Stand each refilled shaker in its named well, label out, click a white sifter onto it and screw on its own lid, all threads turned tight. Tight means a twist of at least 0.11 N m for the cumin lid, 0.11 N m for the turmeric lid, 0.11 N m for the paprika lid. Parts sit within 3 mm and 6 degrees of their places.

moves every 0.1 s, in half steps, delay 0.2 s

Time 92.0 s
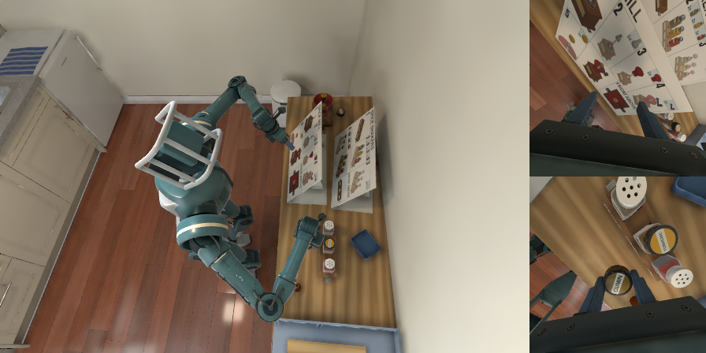C561 R520817339500600500595500470045e484769274 L500780436543590501556474421070e447754501

R538482532500404500500
R540486534500404502500
R540488534500404500500
R540492534500402500500
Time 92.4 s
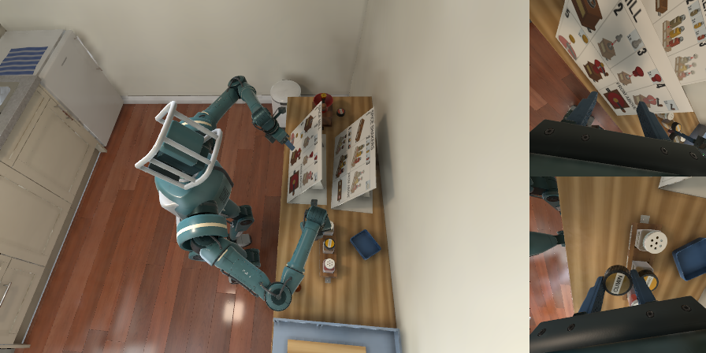C561 R526813345500600500595500532045e489767280 L500780436543590501556474421070e447754501

R540496532498404500500
R542498533498404500500
R544500533500406500500
R544504531500406500500
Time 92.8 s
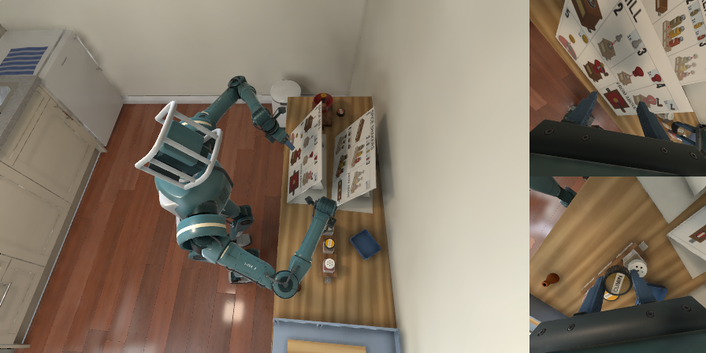C561 R536811354500600500542500591045e497765292 L500780436543590501556474421070e447754501

R542506531500404500500
R540510530498408500500
R537512526498414500500
R525516516500432500500
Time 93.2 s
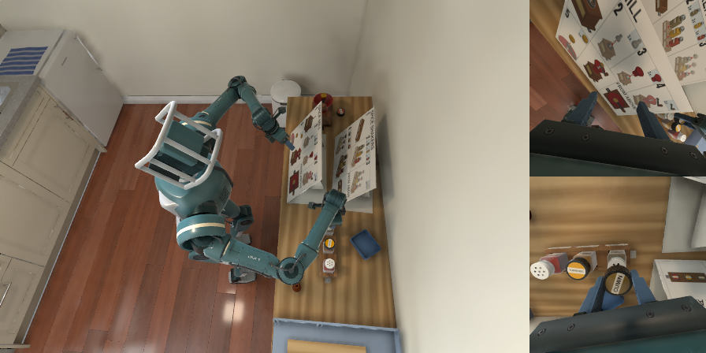C561 R545812361500600500472500596045e501763302 L500780436543590501556474421070e447754501

R514516510500452500500
R505510503500476500500
hold
R500500500
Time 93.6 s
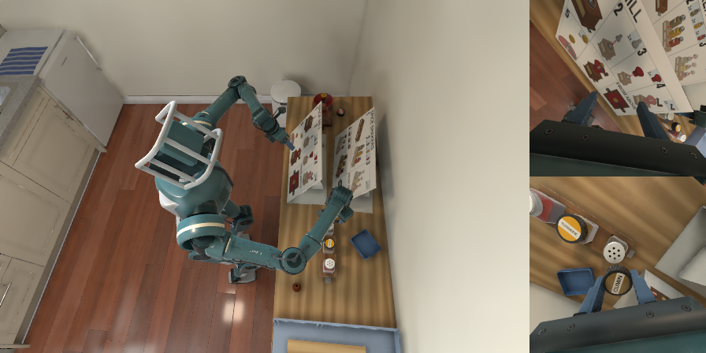C561 R550815364500600500435500576045e502763306 L500780436543590501556474421070e447754501

hold
R498500498500500500500
R484502489
R470504479
R463508474
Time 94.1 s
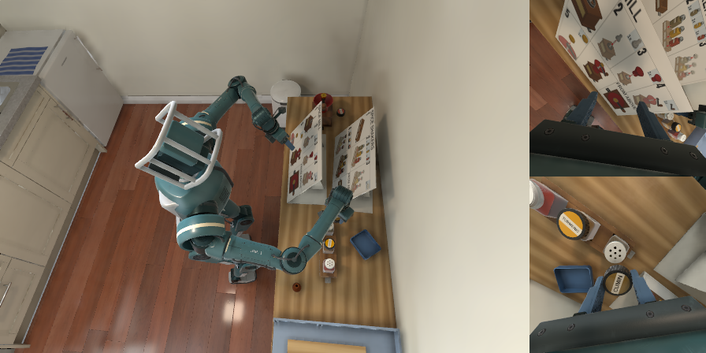C561 R548816364500600500432500574045e501763305 L500781437543590501556474421070e447754501

R465512475500500502500
R479516485
R493518495
R498520500
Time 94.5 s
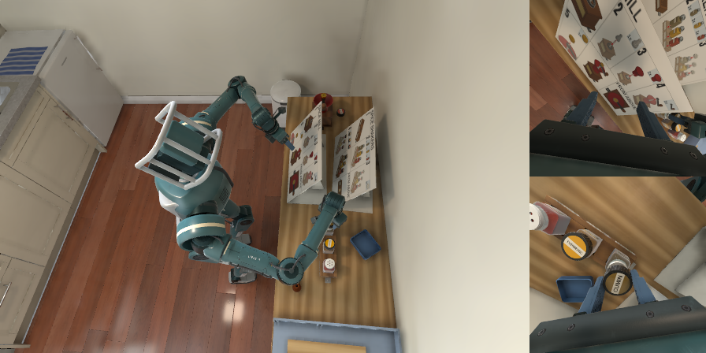C561 R542818359500600500432500574045e499765297 L500780436543590501556474421070e447754501

R500518500
R500516500
R500516500500504500500
R500510502500526500500
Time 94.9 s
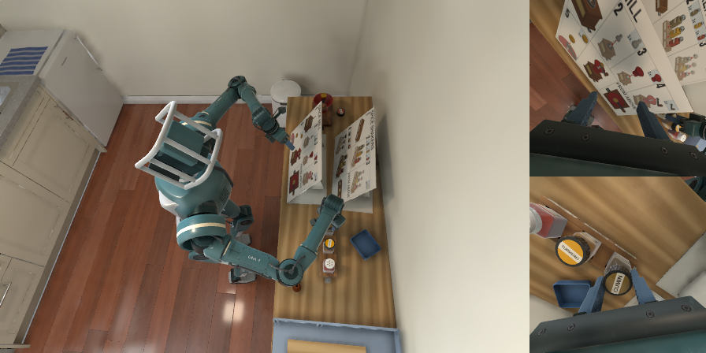C561 R542822358500600500432500574045e498766297 L500780436543590501556474421070e447754501

R500506500500552498500
R500508500500580498500
R500508500502602498500
R500508500502612498500
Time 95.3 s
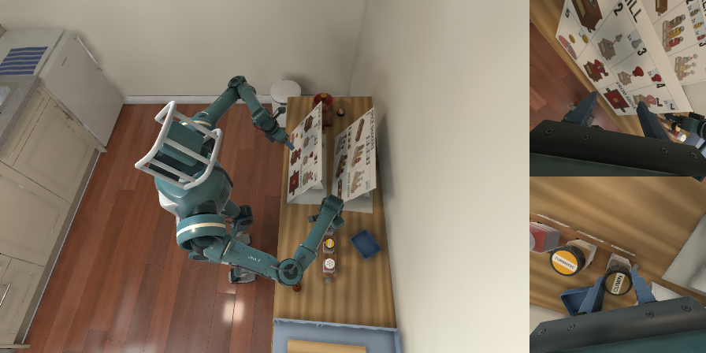C561 R542823359500600500454500589045e498767298 L500780436543590501556474421070e447754501

R502508500500614498500
R502508500500614498500
R500508500500614498500
R500508500502614498500
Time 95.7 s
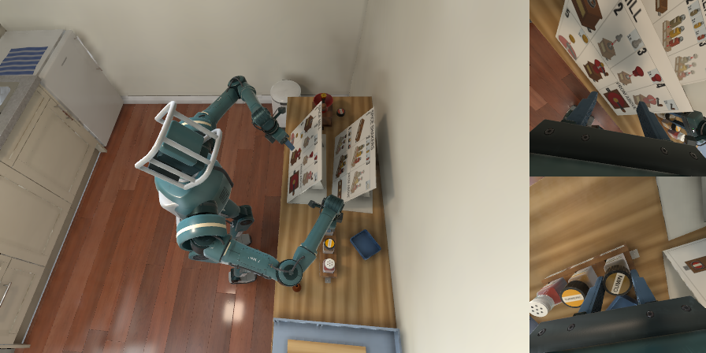C561 R542823359499600500535500594045e498769298 L500780436543590501556474421070e447754501

R500508500502616498500
R500506500500614498500
R500506500500614498500
R500506500502612498500
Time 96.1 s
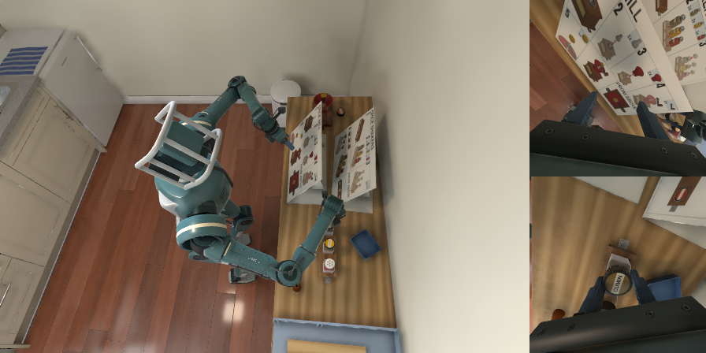C561 R542823359500600500593500536045e497771298 L500780436543590501556474421070e447754501

R500506500502614498500
R500506500500614498500
R500506500500614498500
R500506500500614498500
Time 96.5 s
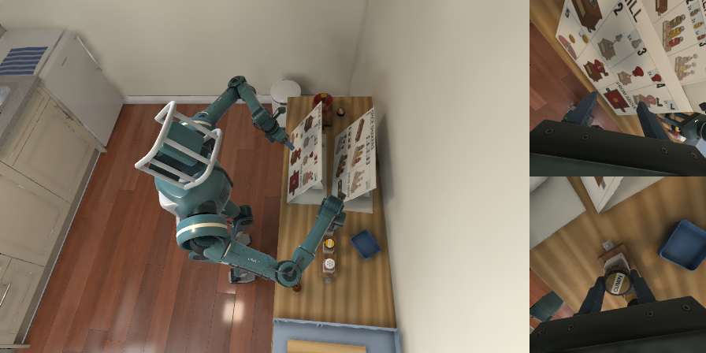C561 R542823358500600500589500454045e497774298 L500780436543590501556474421070e447754501

R500506500502614498500
R500506500502614498500e493526507
R498506502502614498500
R498506502500614498500
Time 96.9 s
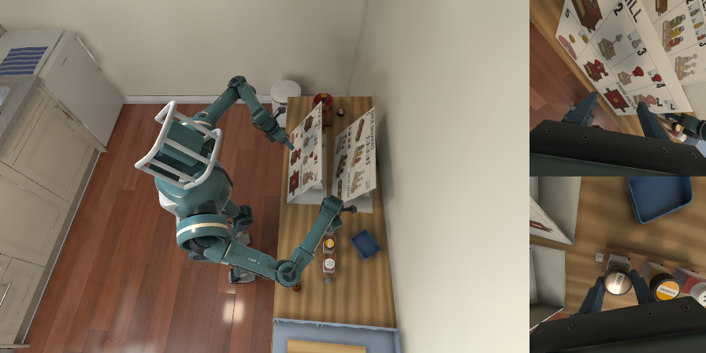C561 R542823358500600500514500401045e496778300 L500780436543590501556474421070e447754501

R500506502502614498500
R500506502502614498500
R500506502502614498500
R500504502502614498500
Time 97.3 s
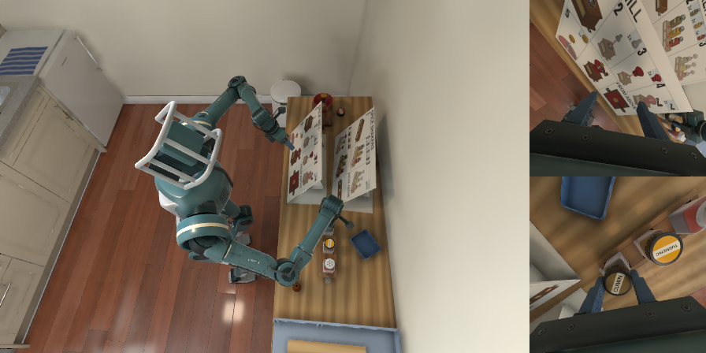C561 R542824358500600500436500423045e495782302 L500780436543590501556474421070e447754501

R500504502502614498500e498506502
R500504502502614498500
R500504502502606498500
R501504504502568498500
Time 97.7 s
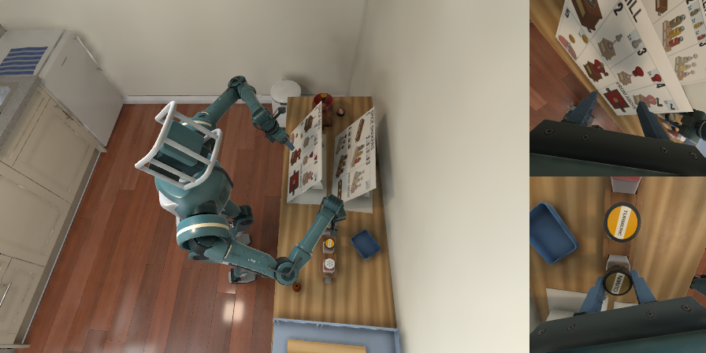C561 R542824358500600499400500497045e494784303 L500780436543590501556474421070e447754501

hold
R500504502502504500500
hold
R500504502502500500513
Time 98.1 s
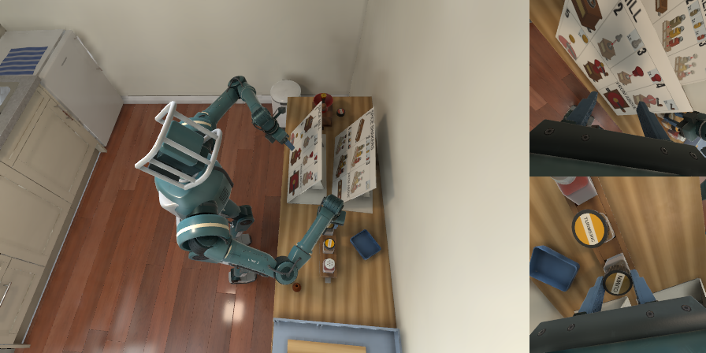C561 R542824358500600499404500527045e494785304 L500780436543590501556474421070e447754501

R500502502
R500500500500496500500
R500498500500474500500
R502498502502446500500
R502500500502416500500
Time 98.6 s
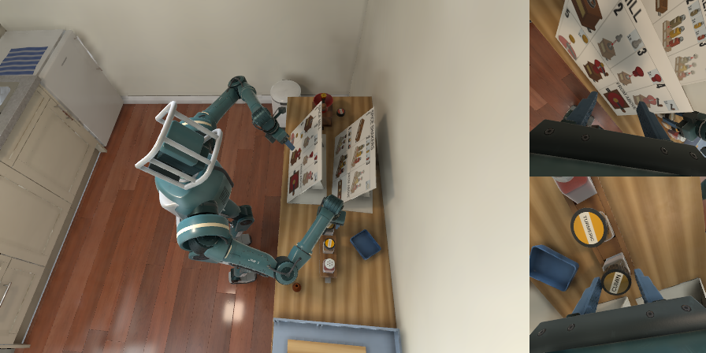C561 R542824358500600500403500526058e494786304 L500781436543590501556474421070e447754501

R500502498500396502500
R500500500498386502500
R500500500498382502500
R500500500500382502500
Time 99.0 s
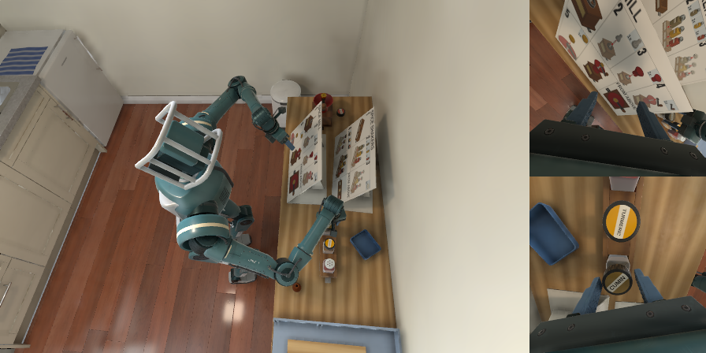C561 R542824359500600501409500459058e495781301 L500780436543590501556474421070e447754501

R500500498500384502500
R500500498498384500500
R500500500498384500500
R500500500500382502500
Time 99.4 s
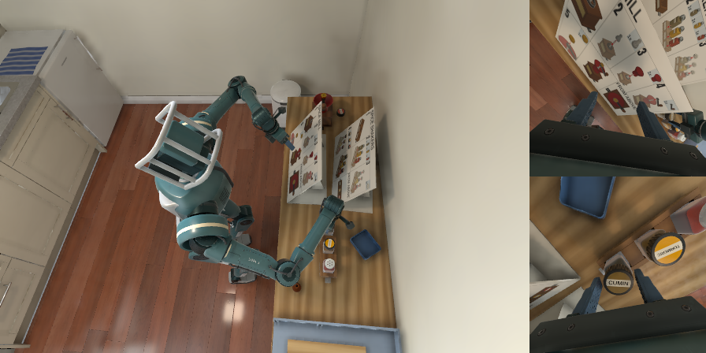C561 R542824358499600500464500407058e496778300 L500780436543590501556474421070e447754501

R500500500500384502500
R500500498498384502500
R500500500498382502500
R500500500500382502500
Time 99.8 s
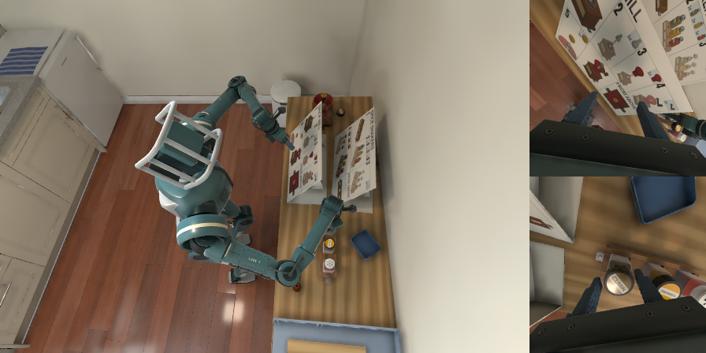C561 R542824358500600500557500418058e497774299 L500780436543590501556474421070e447754501

R500500500500384502500
R500502500498384502500
R502500500498384502500
R500500500500384502500
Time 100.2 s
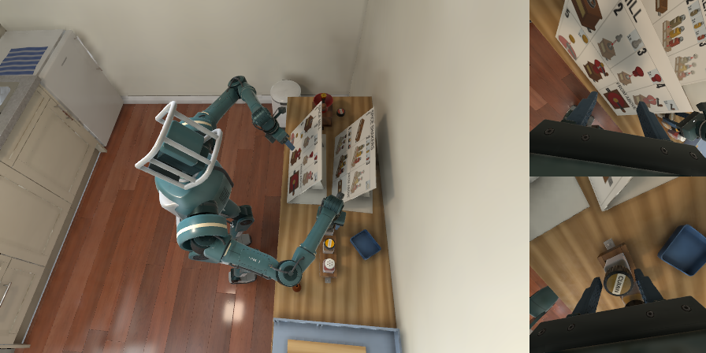C561 R542824359500600499600500493058e498771298 L500780436543590501556474421070e447754501

R500500498500392502483
R500500500500432500500
R500500500
hold
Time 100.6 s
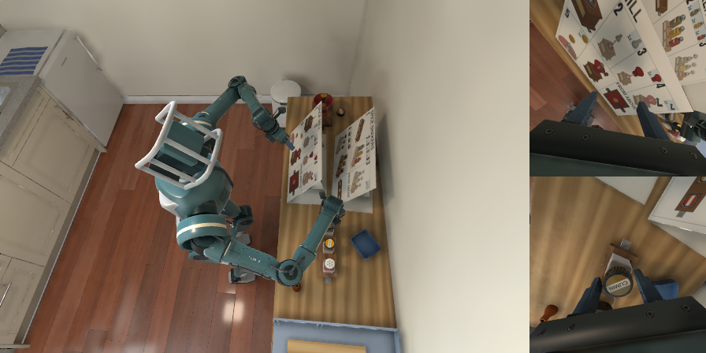C561 R542824358501600500574500567048e498769298 L500780436543590501556474421070e447754501

hold
R500500500500500500494
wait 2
R500502500500514500500
R500502500500536500500
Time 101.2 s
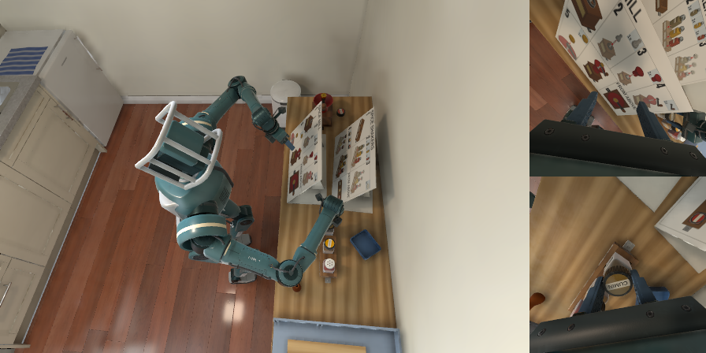C561 R542824358501600500571500570046e498769298 L500780436543590501556474421070e447754501

R500504500500560500500
R500504500502580498500
R500504500502592498500
R500504500502594498500
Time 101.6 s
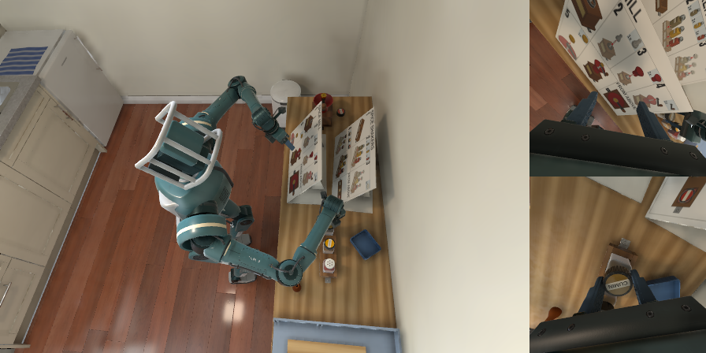C561 R542824358500600499594500535046e498770298 L500780436543590501556474421070e447754501

R500504502502594498500
R500504502502594498500
R500504502504596497500
R500504502504596497500
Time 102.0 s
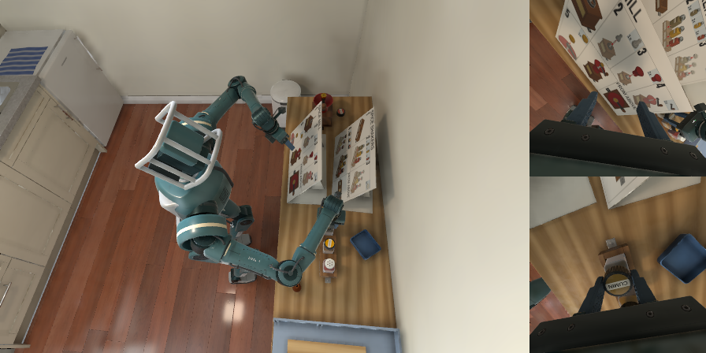C561 R542824358500600499594500465046e497772298 L500780436543590501556474421070e447754501

R500504502502596498500
R502504502502596498500
R502504502502596498500
R502504502501596496500
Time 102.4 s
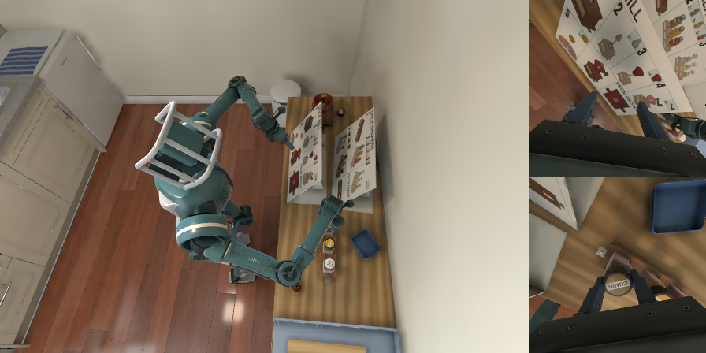C561 R542824358500600500548500412046e497774299 L500780436543590501556474421070e447754501

R500502502501594496500
R500502502501594496500
R502504502502594498500
R502502502502594498500
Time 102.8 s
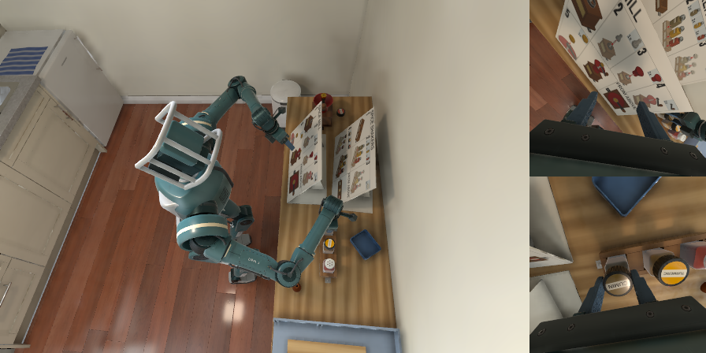C561 R542824358500600500487500401046e496776299 L500780436543590501556474421070e447754501

R502502502502596498500
R500502502502594498500
R500502502502580498500
R500502502502564498500
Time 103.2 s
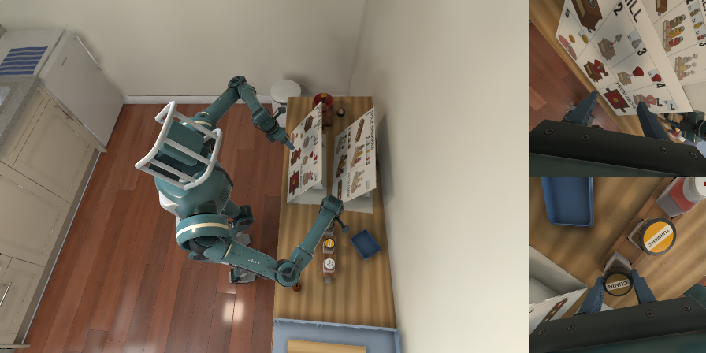C561 R542824358500600500426500433046e496779300 L500780436543590501556474421070e447754501

R502502502502556498500
R502502502502556498500
R502502502502556498500
R502502502502554498500
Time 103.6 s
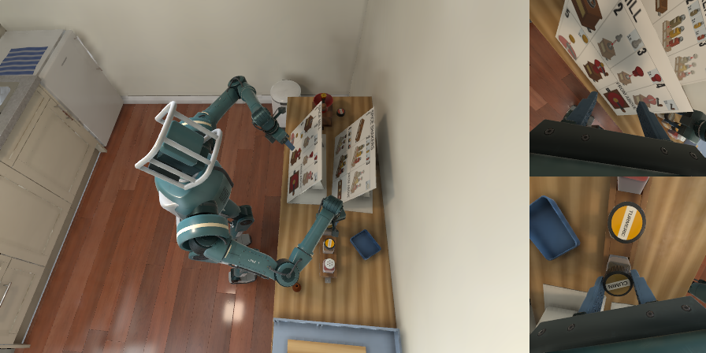C561 R542824358501600500402501481046e495782301 L500780436543590501556474421070e447754501

R502502502500538498500
hold
hold
R500500502502504500515
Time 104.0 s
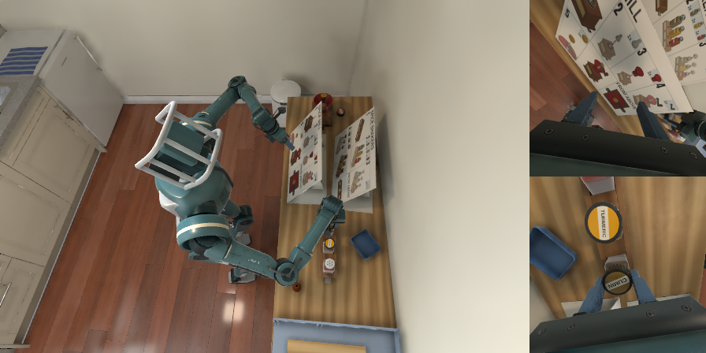C561 R542825358501600499400501505045e495783302 L500780436543590501556474421070e447754501

hold
hold
hold
R500498498
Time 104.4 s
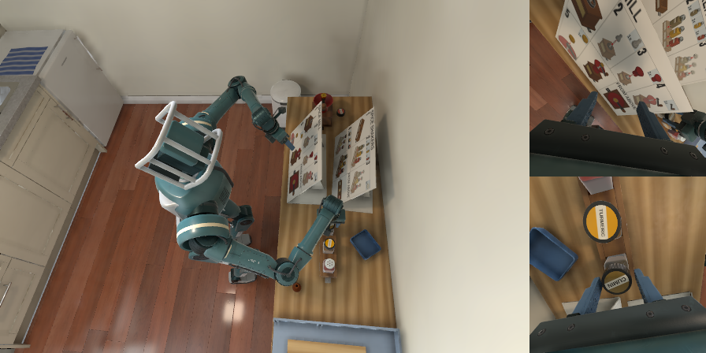C561 R542825359501600500400501507060e494783302 L500780436543590501556474421070e447754501

R500480500
R498460498502500498500
R487450484503488481500
R471452462504476463500
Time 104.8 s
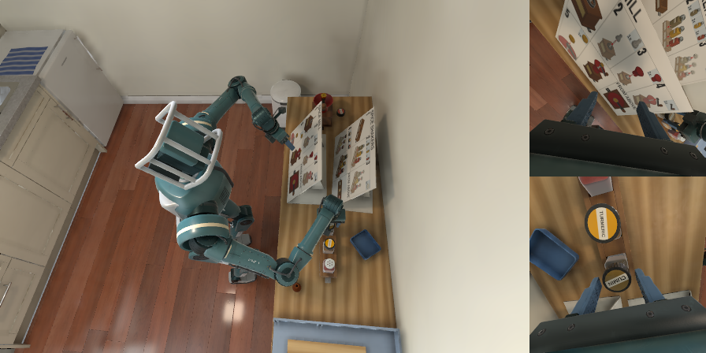C561 R542822359501600500400501507060e495782302 L500780436543590501556474421070e447754501

R459456448505472455500
R456460443503472457500
R463470451500476465500
R474480466498484476500
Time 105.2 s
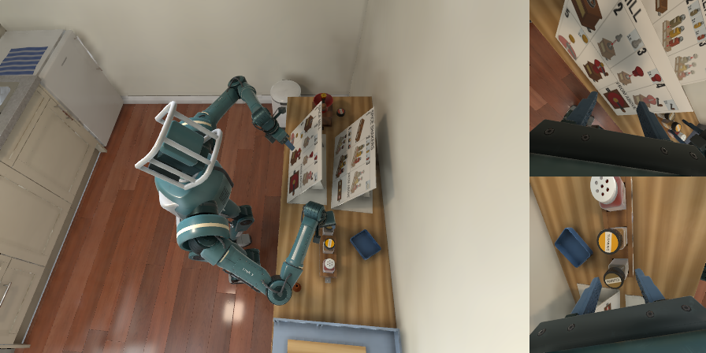C561 R535811350528596505405529491060e488781286 L500780436543590501556474421070e447754501

R485488482500492488500
hold
R500502500500500500500
hold
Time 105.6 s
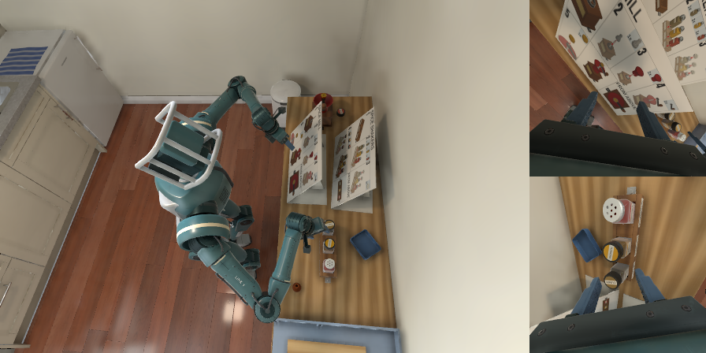C561 R531807343543590509412544482060e479778272 L500780436543590501556474421070e447754501

hold
hold
B500502499
B500505496
R500498502 B500508493
